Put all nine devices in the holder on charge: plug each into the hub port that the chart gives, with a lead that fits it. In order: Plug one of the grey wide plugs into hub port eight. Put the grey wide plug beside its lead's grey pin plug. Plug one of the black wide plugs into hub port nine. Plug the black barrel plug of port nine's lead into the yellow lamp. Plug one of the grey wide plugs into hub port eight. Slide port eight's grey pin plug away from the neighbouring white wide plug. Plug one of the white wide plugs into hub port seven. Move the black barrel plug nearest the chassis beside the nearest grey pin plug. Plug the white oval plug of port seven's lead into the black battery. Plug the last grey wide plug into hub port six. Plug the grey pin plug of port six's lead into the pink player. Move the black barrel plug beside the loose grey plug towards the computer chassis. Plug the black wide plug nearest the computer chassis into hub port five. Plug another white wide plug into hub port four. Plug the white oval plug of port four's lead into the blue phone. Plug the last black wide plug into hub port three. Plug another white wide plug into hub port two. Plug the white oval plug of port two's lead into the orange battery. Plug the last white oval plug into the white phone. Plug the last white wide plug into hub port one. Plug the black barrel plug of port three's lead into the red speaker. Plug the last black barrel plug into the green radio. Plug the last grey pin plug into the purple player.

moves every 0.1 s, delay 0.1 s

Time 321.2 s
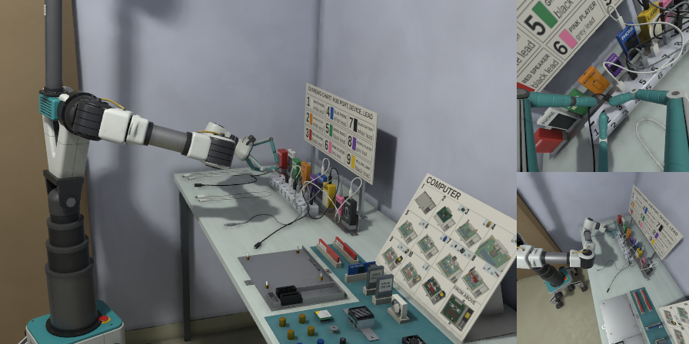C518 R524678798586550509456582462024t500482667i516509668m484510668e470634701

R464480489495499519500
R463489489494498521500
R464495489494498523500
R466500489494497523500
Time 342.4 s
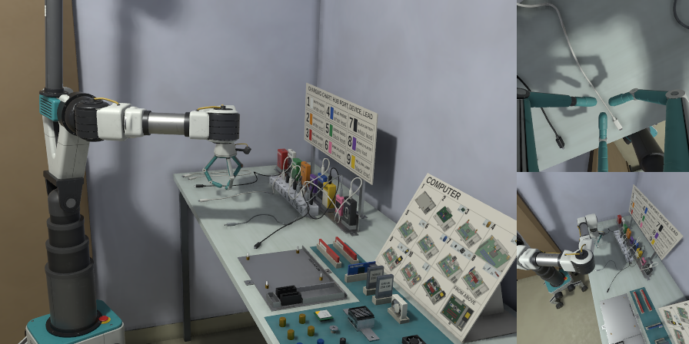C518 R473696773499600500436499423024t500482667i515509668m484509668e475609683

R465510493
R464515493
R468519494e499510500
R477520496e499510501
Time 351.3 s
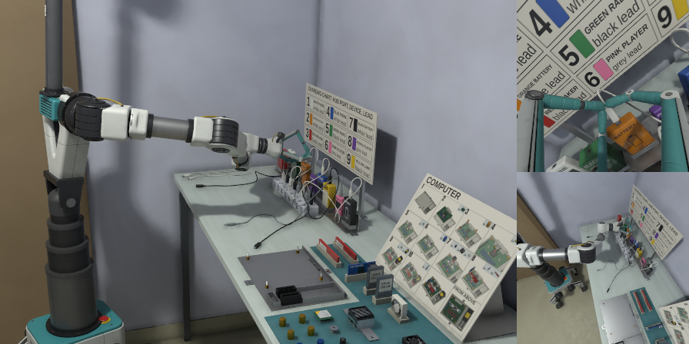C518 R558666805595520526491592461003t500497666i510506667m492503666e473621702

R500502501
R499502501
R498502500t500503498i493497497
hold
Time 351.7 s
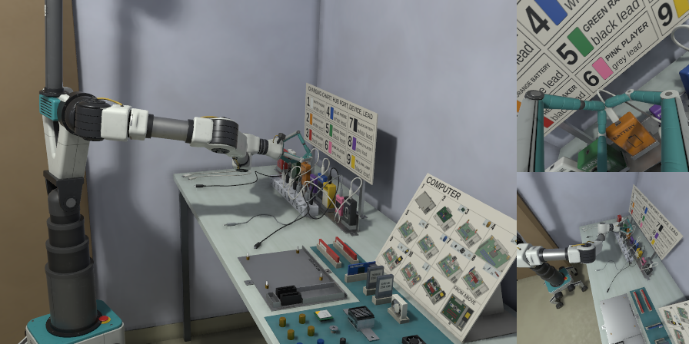C518 R558667805595520525491592461003t500497666i510505667m492503666e473621703

hold
R498501500
Rt500504498
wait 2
R497501500499501502500
R495501500497502505500
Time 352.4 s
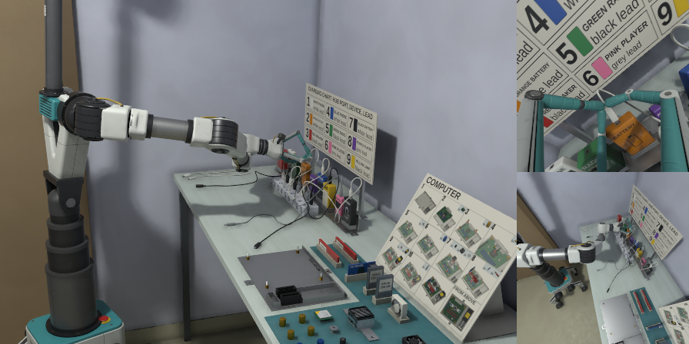C518 R558667805595520525491592461002t500497666i510504667m492502666e473621703

R493501501495504508500
R492501501494505510500
R491501501494505512500
R492502501494506512500
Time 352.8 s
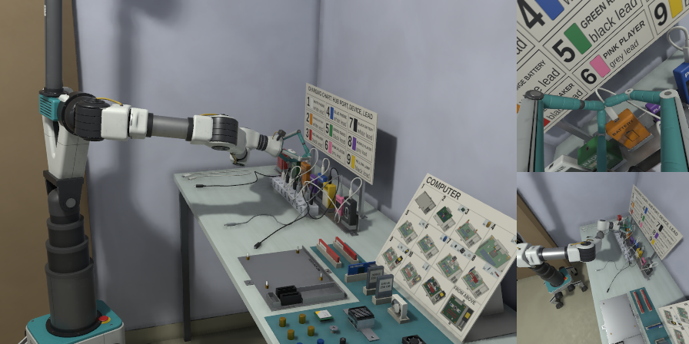C518 R557668805593530520481589458003t500497666i511504668m492502666e473619704

R492502500494506512500e499488514
R493503500494506512500
R494504501495505510500
R496506500496503507500
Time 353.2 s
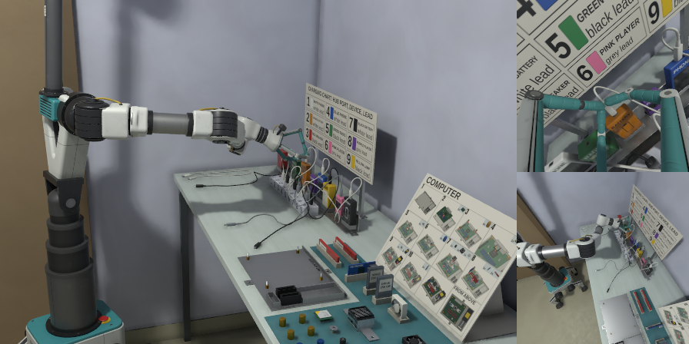C518 R555669804590543513467583454003t500497666i512503668m492501666e473615708

R497508499
R497509499
R497509499
R498510499
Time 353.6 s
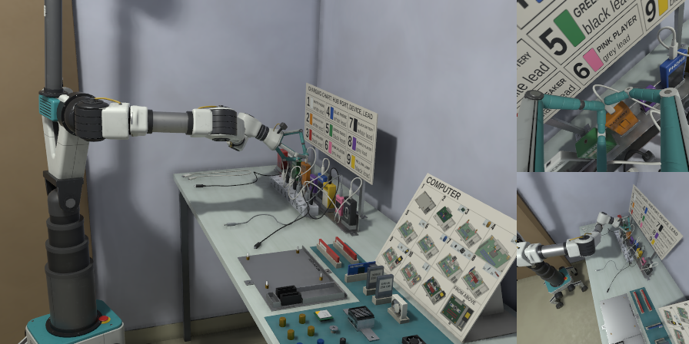C518 R554670804588547510463580453004t500497666i513501668m492502666e473614710

R498511499
R498513499
R498513499
hold
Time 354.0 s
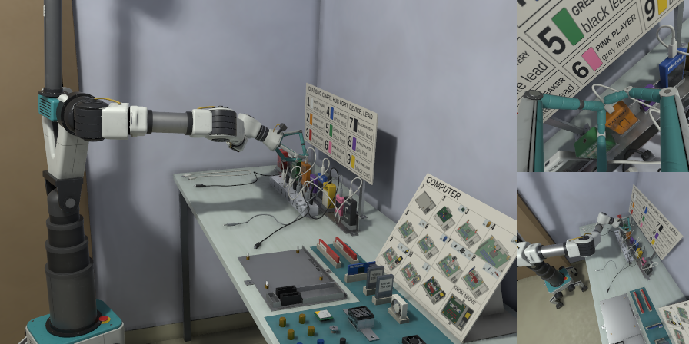C518 R554671804588547510463580453005t500496666i514500668m492502666e473615710

hold
hold
hold
hold
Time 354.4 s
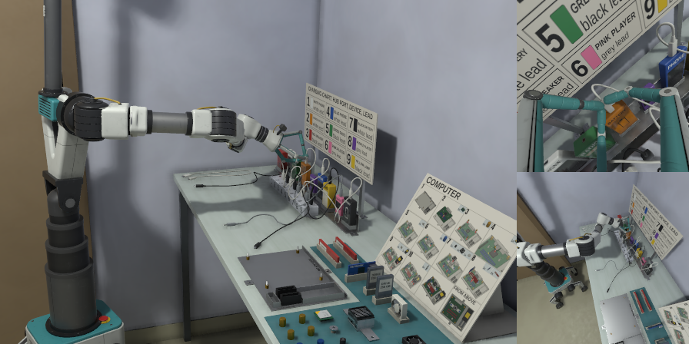C518 R554671804588547510463580453005t500496666i514500668m492502666e472615710

hold
R499505500t500504498i492500496m504501498
R499501500t500497500i496502498m500503500
R499500500t500490501i501505499m495506501
R498499500500500499500t500487502i503507500m492507502
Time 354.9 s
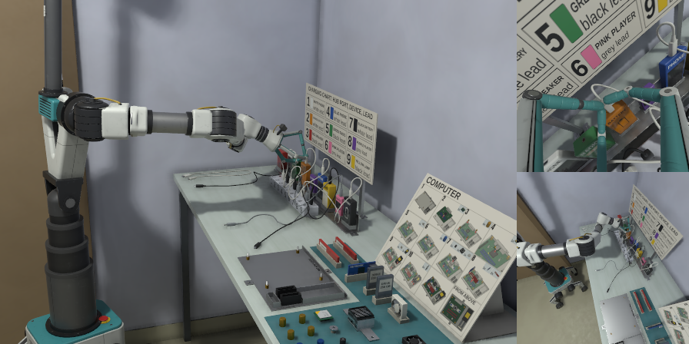C518 R554671804588547510462579452006t500495666i514499667m492503666e472615710

R498498500t500487502i504508501m492506502
R497498500t500494500i503509502m496503501
R497498500t500499500i501509502
R496496500i499503501
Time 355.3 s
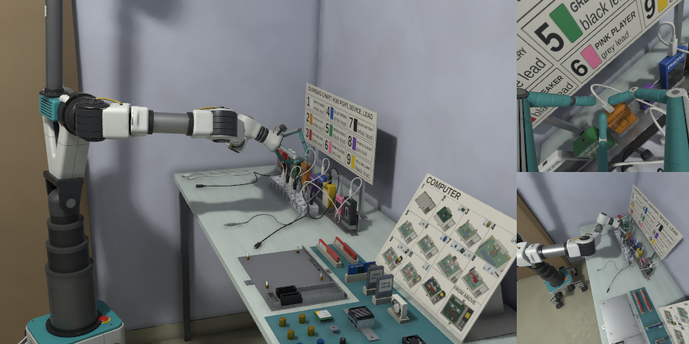C518 R554671804588547510463580452025t500481667i517508667m484509668e473615710

R495495500i499500500
R493495499i499498500m500499500
R491494499
R489494499
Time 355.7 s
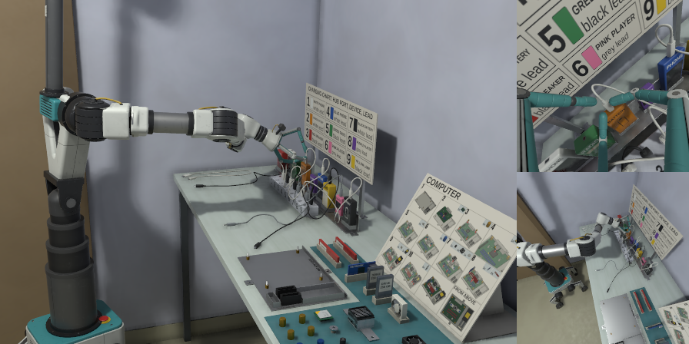C518 R553670804588546510463580453024t500482668i516509668m484509668e473615710

R487492499
R485491499
R483490498
R482489498
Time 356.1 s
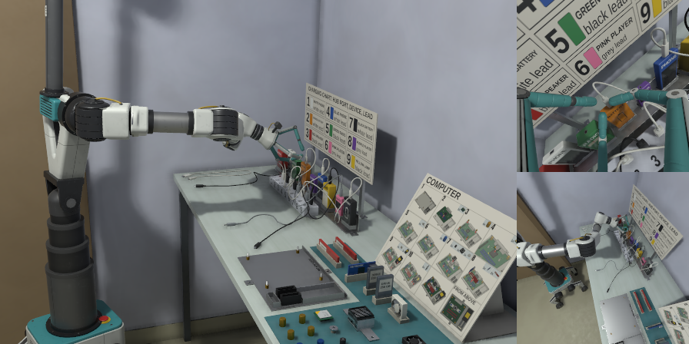C518 R549668804588546510463580453024t500482668i516509668m484509668e473614708

R481484500
R479479503
R470477509500500501500
R458478515499500503500e497487512
